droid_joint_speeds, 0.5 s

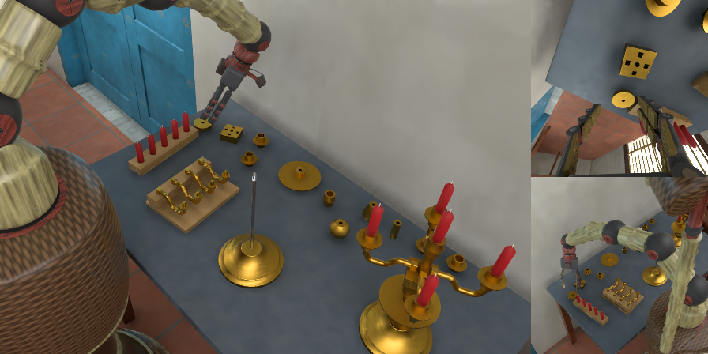R joints -14 50 42 40 25 65 -135, 651 267 815, -33 32 -89, -71 -71 1, 76. Torso joints 290. Base. Camera -22 -741 1700, 48 53 -70, 77 -64 4

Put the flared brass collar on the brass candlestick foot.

[-0.07, 0.09, -0.04, -0.05, -0.12, 0.12, -0.30, 0.42, 0.000, 0.000, 0.000, 0.000]
